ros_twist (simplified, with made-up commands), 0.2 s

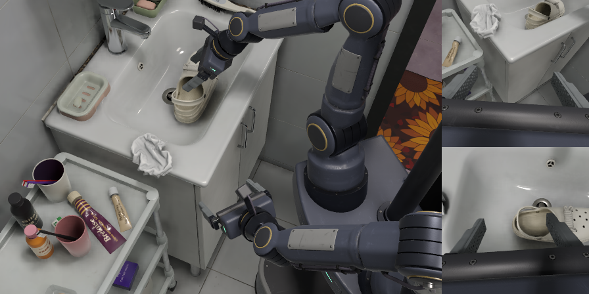R 313 -503 903, 54 -29 -79, -52 -86 -4, 90. L 359 -141 897, 11 -83 -54, -99 -12 0, 110. Camera 578 364 1957, -20 -50 -84, -93 36 1

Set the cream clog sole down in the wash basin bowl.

finished: true
